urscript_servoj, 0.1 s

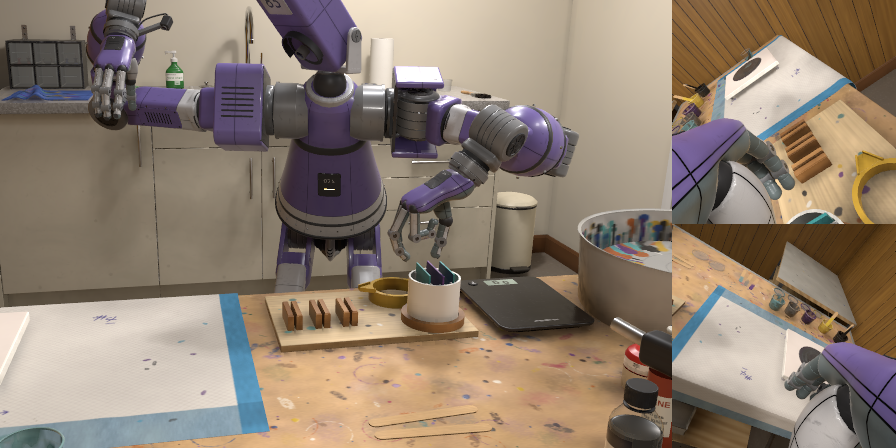R joints -37 72 132 128 109 -104 24, 282 -391 1066, 0 0 -100, 100 0 0, 96, tips 15 -12 123, 21 106 124, 4 106 125, -13 107 122. L joints 114 52 -67 91 107 -73 -38, 557 163 887, 0 -4 -100, -27 96 -3, 38, tips 15 -20 124, 23 -74 126, 7 -73 126, -10 -40 65. Torso joints 277. Base. Camera 1659 49 1250, -96 -2 -28, -3 100 2
servoj([-0.6512, 1.2539, 2.2960, 2.2349, 1.9049, -1.8071, 0.4261]) # right
rq_move(0) # right
set_thumb([0.015, -0.012, 0.123]) # right
set_index([0.021, 0.106, 0.124]) # right
set_middle([0.004, 0.106, 0.125]) # right
set_ring([-0.013, 0.107, 0.122]) # right
servoj([1.9863, 0.9042, -1.1648, 1.5915, 1.8678, -1.2764, -0.6621]) # left
rq_move(154) # left
set_thumb([0.015, -0.020, 0.124]) # left
set_index([0.023, -0.074, 0.126]) # left
set_middle([0.007, -0.073, 0.126]) # left
set_ring([-0.010, -0.040, 0.065]) # left
set_torso([0.277])
set_base([0.000, 0.000, 0.0000])

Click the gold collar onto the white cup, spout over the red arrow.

servoj([1.9881, 0.9672, -1.1786, 1.7394, 1.7674, -1.1925, -0.4219]) # left
rq_move(72) # left
set_thumb([0.015, -0.002, 0.124]) # left
set_index([0.023, -0.092, 0.126]) # left
set_middle([0.007, -0.091, 0.126]) # left
